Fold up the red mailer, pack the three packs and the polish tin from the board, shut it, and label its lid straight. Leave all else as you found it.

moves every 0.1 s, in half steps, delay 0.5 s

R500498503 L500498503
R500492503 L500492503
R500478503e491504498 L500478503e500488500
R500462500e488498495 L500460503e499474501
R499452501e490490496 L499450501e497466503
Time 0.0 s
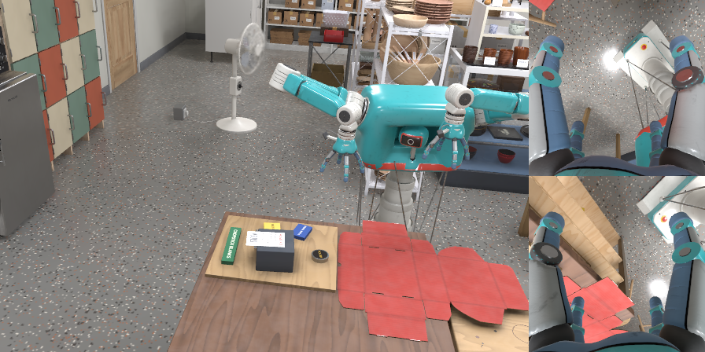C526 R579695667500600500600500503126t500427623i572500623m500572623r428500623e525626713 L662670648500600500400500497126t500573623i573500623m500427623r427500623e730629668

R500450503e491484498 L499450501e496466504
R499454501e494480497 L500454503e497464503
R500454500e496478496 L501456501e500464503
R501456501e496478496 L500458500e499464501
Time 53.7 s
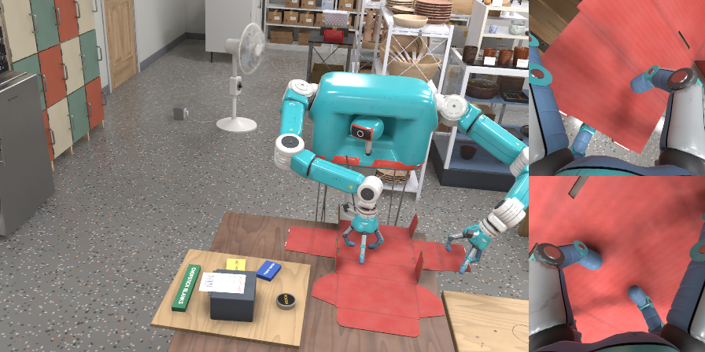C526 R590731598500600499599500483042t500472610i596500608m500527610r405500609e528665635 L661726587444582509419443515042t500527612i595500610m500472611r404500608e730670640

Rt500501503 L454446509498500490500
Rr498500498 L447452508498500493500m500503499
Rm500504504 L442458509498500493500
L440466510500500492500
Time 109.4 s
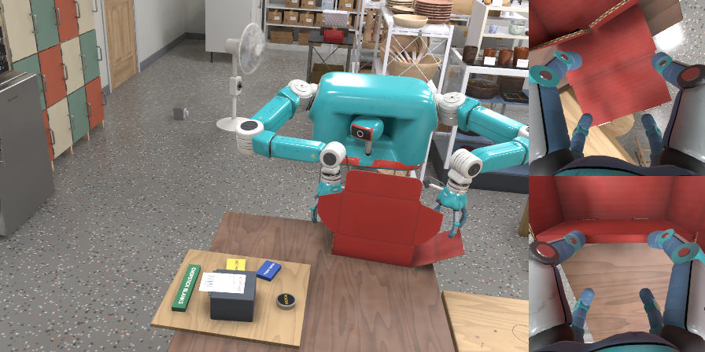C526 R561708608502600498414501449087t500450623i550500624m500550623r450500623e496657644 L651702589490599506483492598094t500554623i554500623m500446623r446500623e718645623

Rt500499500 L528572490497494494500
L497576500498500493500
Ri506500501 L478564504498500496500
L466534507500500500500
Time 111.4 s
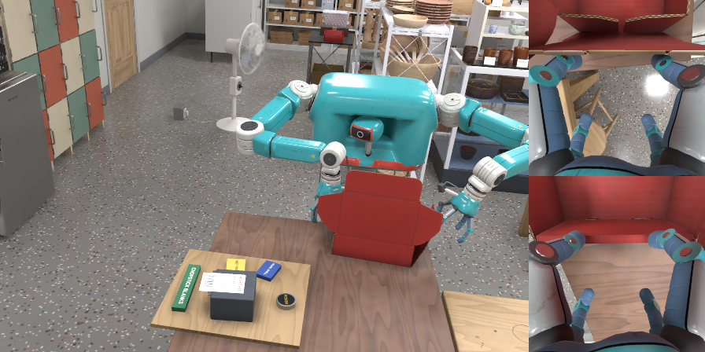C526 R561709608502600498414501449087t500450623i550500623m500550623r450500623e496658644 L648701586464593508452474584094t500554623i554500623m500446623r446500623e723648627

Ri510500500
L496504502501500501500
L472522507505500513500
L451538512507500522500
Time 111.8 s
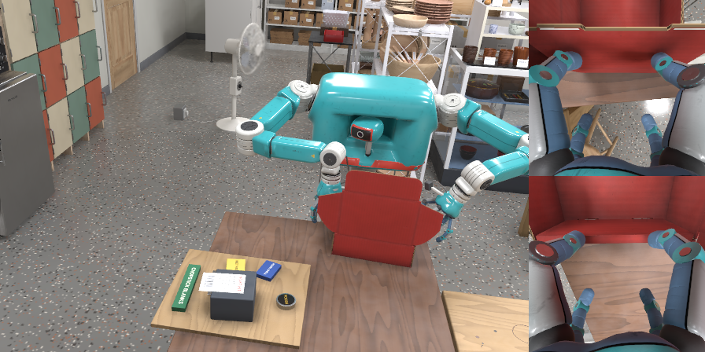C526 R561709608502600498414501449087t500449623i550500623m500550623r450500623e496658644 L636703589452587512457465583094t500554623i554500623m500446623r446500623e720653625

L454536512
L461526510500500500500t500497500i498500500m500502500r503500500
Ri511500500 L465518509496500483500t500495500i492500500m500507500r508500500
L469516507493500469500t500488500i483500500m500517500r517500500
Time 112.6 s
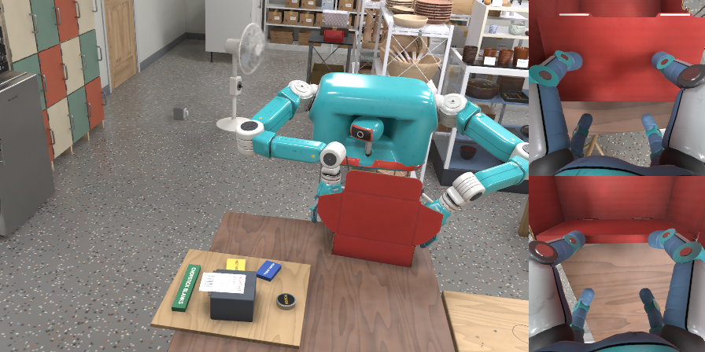C526 R561709608502600498414501449087t500449623i550500623m500550623r450500623e496658644 L626709591443581513460459582094t500554623i554500623m500446623r446500623e716661624

Ri511500500 L486520506491500478500t500511501i522500502m500492500r492500501
Rt500497500 L494518503489500485500t500501500i511500500m500499500r499500501
L499514501487500488500t500499500i501500500
L501512501485500489500t500491499i484500499m500512499r513500499
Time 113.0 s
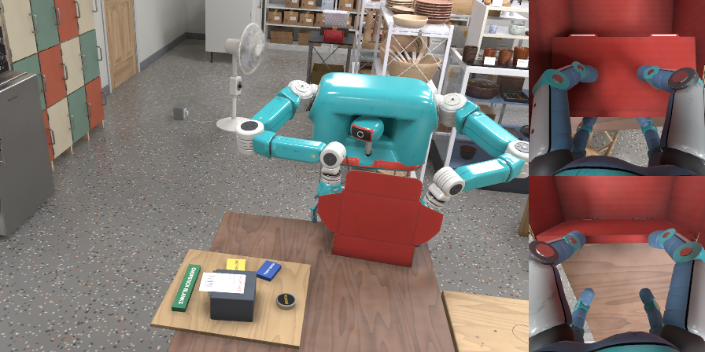C526 R561709608502600498414501449087t500450623i550500623m500550623r450500623e496658644 L624713592465593508452475584060t500533621i531500621m500460623r460500623e707656618

Ri512500500 L503510500483498492500t500481497i468500494m500528495r528500494
L503508500480498495500t500471491i459500484m500541486r541500485
L501506501479500497500t500474490i467500484m500539484r539500484
L496504504480500498500t500492497i487500495m500524491r524500491
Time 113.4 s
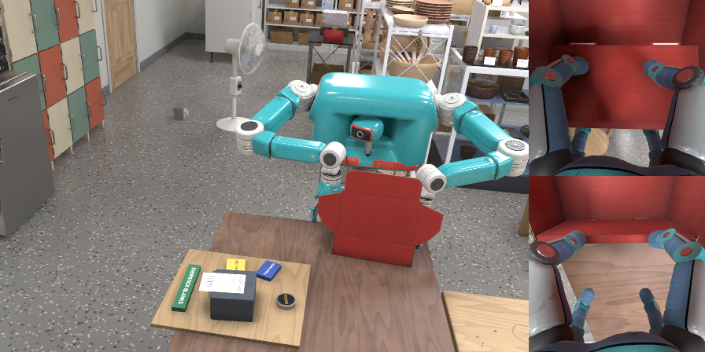C526 R561709608502600499414501449087t500450623i550500623m500550623r450500623e496658644 L622717592483599500449491585078t500544623i548500623m500453623r453500623e699654615

Rt500501500i501500500 L499502501480498495500t500508504i503500503m500505499r502500501
Ri492500500 L506504503480498495500t500510505i506500504m500501500r498500502
Ri491500500 L509506502482498499500t500509504i507500504m500498501r496500502
L507508501482498502500t500504503i506500504m500496503r495500503
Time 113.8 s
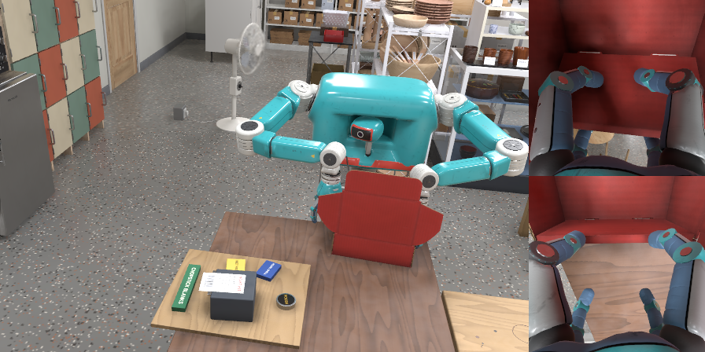C526 R561709608502600499414501449087t500450623i550500623m500550623r450500623e496658644 L624719592490599487447506585047t500527620i523500619m500467622r466500621e698653614

Ri497500500 L509506502480500504500t500494499i494500499m500505500r506500499
Ri498500500 L507504504482500505500t500486496i482500493m500518493r518500493
L507504501483500504500t500478490i471500483m500530483r530500484
Ri497500500 L507506501483500504500t500478488i472500481m500530481r529500482
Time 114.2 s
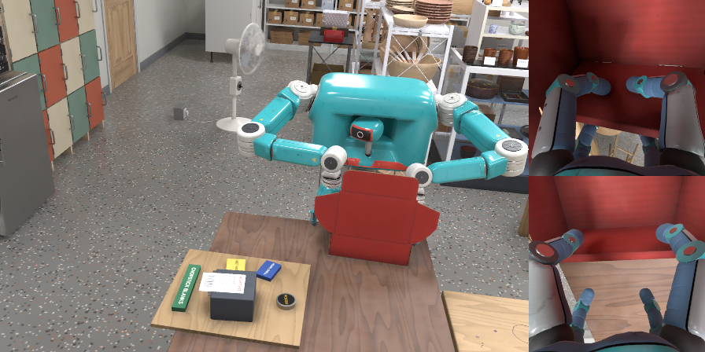C526 R561711609500600500414500449089t500448623i557500623m500550623r450500623e497659643 L624720592493596473447520583035t500525619i519500618m500477619r478500619e697653614

L507508501483500504500t500478488i471500480m500530480
L507508501485500502500m500528481e504508504
Ri497500500 L504508501489500500500t500486493i475500483m500524484
Ri499500500 L504506501492500500500t500491496i478500485m500520487r519500487
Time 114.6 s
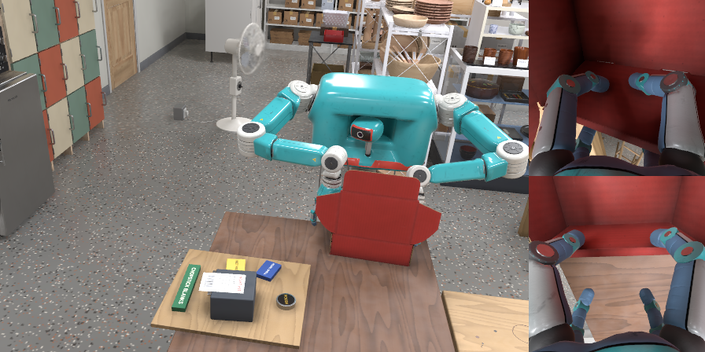C526 R561711609500600500414500449088t500449623i553500623m500550623r450500623e497659643 L625721592490591460446529579035t500525621i520500620m500477621r479500620e700656615

L507510501496500502500
L508512500t500491495
hold
Ri498500500
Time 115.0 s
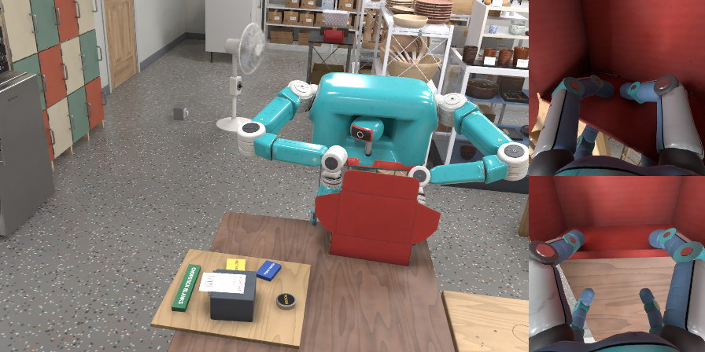C526 R561711608500600500414500449088t500449623i551500623m500550623r450500623e497659643 L626722592487585449445537575013t500514616i514500617m500487617r488500616e702658616

hold
hold
L497506506499494486500
L489500512495492473500
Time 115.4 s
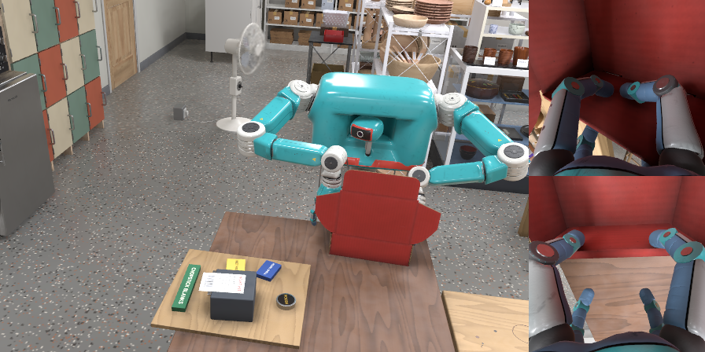C526 R561711609500600500414500449088t500449623i551500623m500550623r450500623e497658643 L626722592486582445445540574013t500514616i514500618m500487617r488500616e702658617

Ri498500501 L489500512493496469500
Ri500500501 L492500509495500471500
Ri501500500 L497506506496500480500
L500512503
L500518503
L501522501
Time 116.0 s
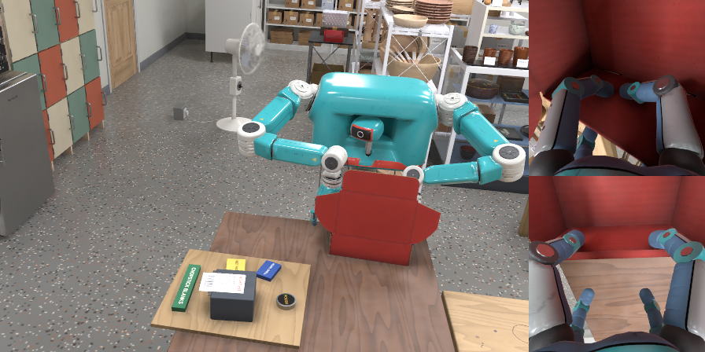C526 R561711608500600500414500449088t500449623i550500623m500550623r450500623e497659643 L625722593496582443447547571013t500513616i514500618m500487618r488500617e696659615

L501522501503502494500
hold
hold
L501524501t500497499i485500491m500515490r513500492
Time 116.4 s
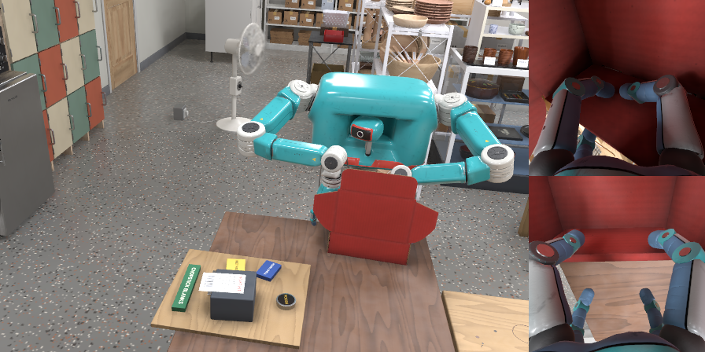C526 R561711609500600500414500449088t500449623i550500623m500550623r450500623e497658643 L624722593507580440453555568014t500513616i513500617m500486618r488500617e689659613

Lt500502502i492500496m500508495r506500497
L503526503t500505504i496500499m500504498r502500500
Lt500507505i499500501m500501500r499500501
Lt500507503i501500501m500499501r497500502
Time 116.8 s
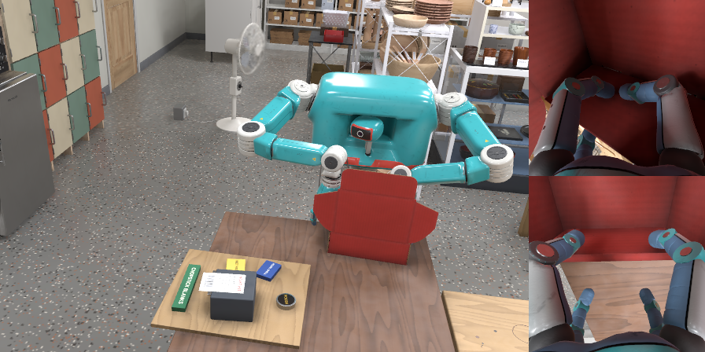C526 R561711609500600500414500449088t500449623i551500623m500550623r450500623e497659643 L624722593507580440453555568014t500513615i513500617m500486618r488500617e688659613

Lt500505502i503500501m500498501r496500502
L500516500t500498501i498500501m500503500r501500501
Lt500497501i499500501m500503500r501500501
Lt500498500m500502500
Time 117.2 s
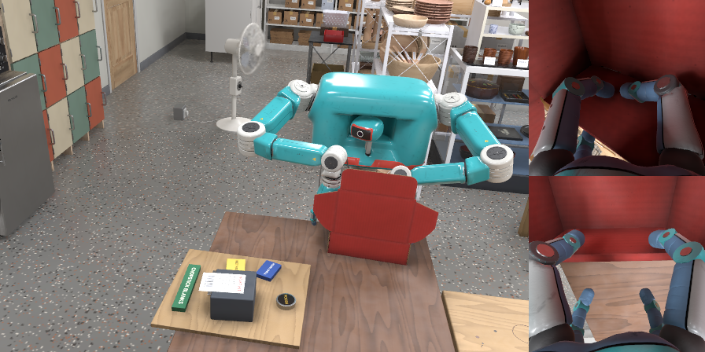C526 R561711609500600500414500449088t500449623i551500623m500550623r450500623e497659643 L624723593508580441453556569017t500515617i513500617m500485618r488500617e688659613

Lt500498500i498500500m500503500r502500500
hold
hold
L503510500i499500500r501500500
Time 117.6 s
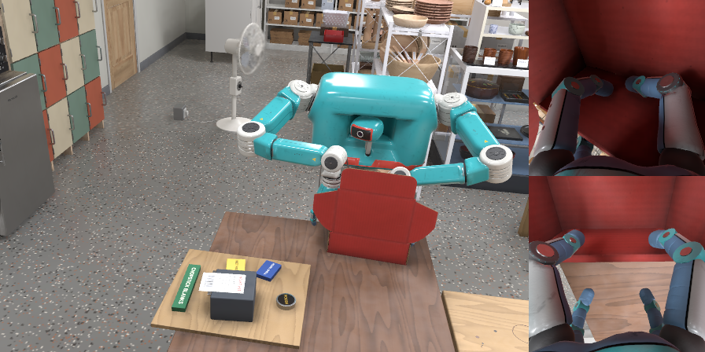C526 R561711609500600500414500449088t500449623i551500623m500550623r450500623e497659643 L624724594509582443454554571025t500521621i515500619m500482620r484500619e688659613

L503504500494500503500t500505501i505500502m500497501r495500501
L503494497495500509500t500514502i517500503m500486502r484500503
L504486498495500514500t500520502i524500503m500479502r477500503
L503486500t500516501i521500501m500482501r480500501
Li513500500m500489500r488500500
L499496501499500501500
hold
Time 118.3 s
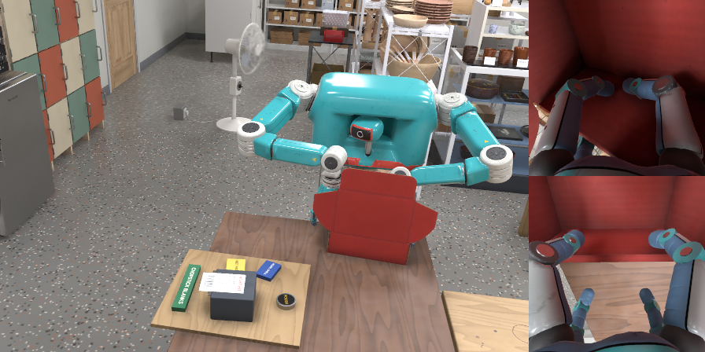C526 R561711609500600500414500449088t500449623i551500623m500550623r450500623e497659643 L624724594508582444454554571023t500519621i514500620m500483621r485500621e688659613

R501494501t500503500i497500500m500498500r502500500 L500496503500502503500t500497500i497500500m500502500r502500500
R501478501t500505500i493500500m500493500r507500500 L497492506502506510500t500495499i492500499m500508499r507500499
R500460503t500503500i497500500m500497500r504500500 L496486507505508518500t500497500i497500500m500503500r503500500
R500448503t500503500i497500500m500497500r503500500 L499486504507506522500i499500500m500501500
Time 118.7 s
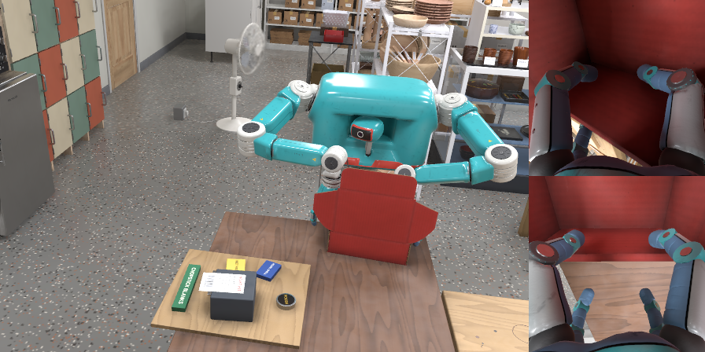C526 R561711609500600500414500449088t500449623i551500623m500550623r450500623e497658643 L625722593503581442451552570062t500538623i537500623m500463623r463500623e691658614

R500446503i495500500m500495500r505500500 L501490501505502521500t500494499i492500499m500508499r508500499
R500464500t500508499i485500498m500485498r514500498 L501494501502500513500t500497500i497500500m500503500r503500500
Rt500506500i494500500m500494500r507500500 Lt500496501i496500501m500504501r504500501
Rt500512500i489500500m500489500r511500500 Lt500497501i497500501m500503501r503500501
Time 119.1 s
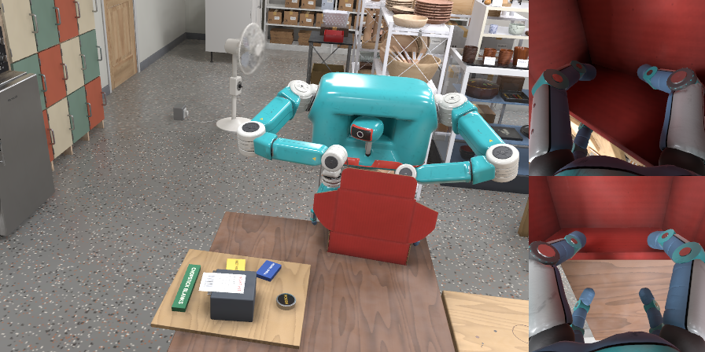C526 R561709608500600500414500449084t500451623i548500623m500548623r452500623e497658643 L624721594499582443450549571059t500537623i536500623m500464623r464500623e693658614

Rt500512500i496500501m500496501r504500501 Lt500495500i496500500m500504500r504500500
Rt500505500i495500501m500496501r504500501 Lt500494500i495500500m500505500r505500500
Rt500502500i498500500m500498500r502500500 Lt500494500i495500500m500505500r505500500
Rt500508497i487500496m500487496r513500496 Lt500495500i495500500m500505500r505500500
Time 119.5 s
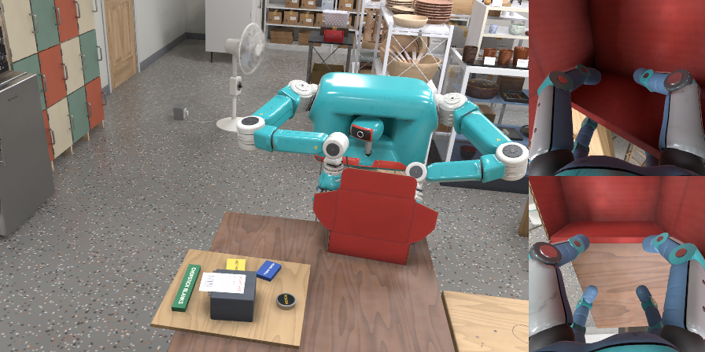C526 R561700609500600500414500449072t500456623i541500623m500541623r459500623e497653642 L624720594486583446446540574049t500532622i530500622m500470622r469500622e701658616

Rt500503500i497500500m500497500r502500500 Lt500495500i495500500m500505500r505500500
Rt500505499i492500498m500492498r507500498 Lt500495500i495500500m500505500r505500500
Rt500498501i504500501m500504501r496500501 Lt500495500i495500500m500505500r505500500
Rr497500501 Lt500495500i495500500m500506500r505500500
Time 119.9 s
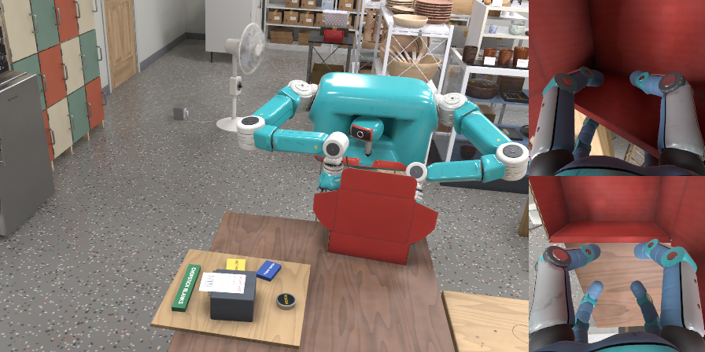C526 R561700608500600500414500449052t500468623i533500623m500533623r467500623e497653642 L624720594486583446446540574041t500527623i527500623m500473623r473500623e701658616

Lt500495500i495500500m500506500r506500500
Ri502500501m500502501 Lt500495500i495500500m500506500r506500500
Lt500495500i494500500m500506500r506500500
Lt500500499i494500499m500501499r501500499
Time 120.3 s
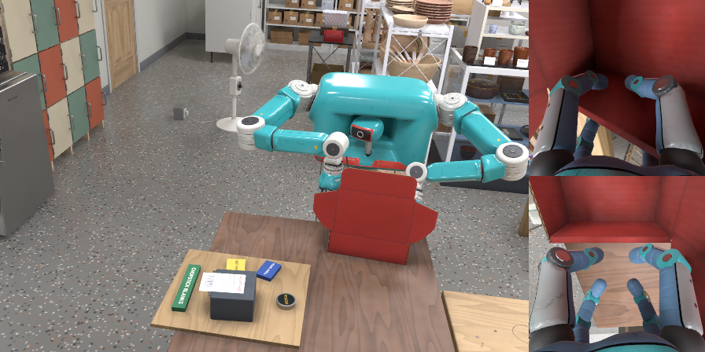C526 R561700608500600500414500449041t500472622i526500622m500526622r474500622e497653642 L624720594486583446446540574029t500520623i521500623m500478623r478500623e701658616

Lt500497499i497500499m500505498r504500498
Lt500490495i488500494m500515493r514500493
Lt500483491i480500487m500524486r523500487
Lt500481489i475500483m500527482r526500483
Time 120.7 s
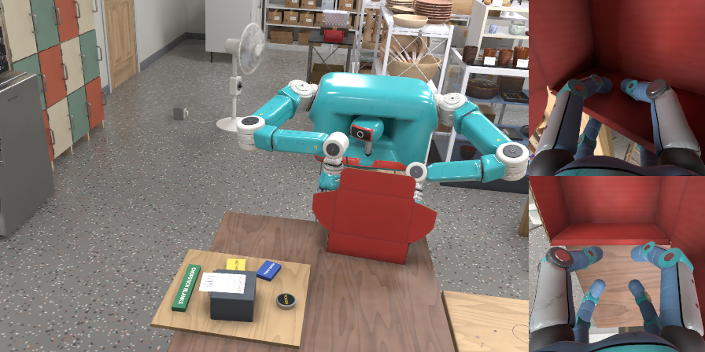C526 R561700608500600500414500449045t500471623i529500623m500529623r471500623e497653642 L624720594486583446446540574018t500515624i516500623m500484624r484500624e701658616

R493496505500496500500t500503500i496500500m500496500r503500500 L501496501m500526483
R461496521496474499500t500511500i488500500m500488500r511500500 L507498495500498500500t500483489i477500485
R428496534493450499500t500511500i488500500m500488500r511500500 L511498491500496500500
R409500519490438499500t500511500i488500500m500488500r512500500e421482563 L516496488500494500500
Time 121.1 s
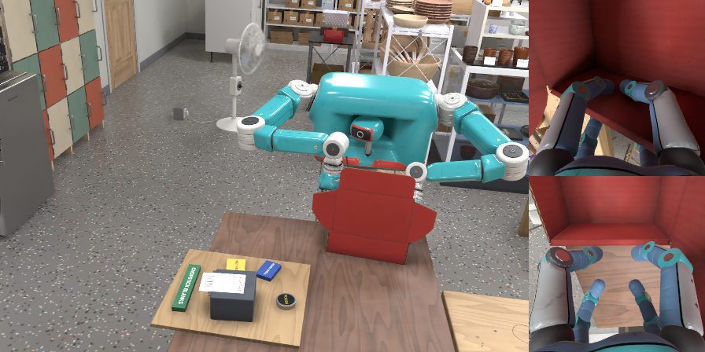C526 R561700608500600500414500449046t500471623i530500623m500530623r471500623e497653642 L624720594486583446446540574013t500512623i512500623m500486624r487500623e701658616

R405504491489432500500t500503499i494500498m500494498r505500498 L522496485500492500500
R408508467489430503500t500508496i486500493m500486493r513500494 L523498483500490500500
R412510454490430505500t500501500i497500499m500497499r502500500 L521498484499492501500
R414512446495432506500t500507498i491500496m500491496r509500497 L518496487499494501500
